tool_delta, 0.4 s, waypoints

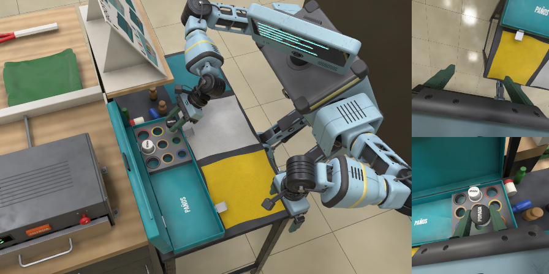R -70 1163 837, -66 71 -26, -37 0 93, 39. L 266 1049 467, 0 100 0, -35 0 94, 110. Base. Camera 1278, 4 83 56, 100 -5 0

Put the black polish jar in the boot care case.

R538427553500501500495 L500500500 B500500500
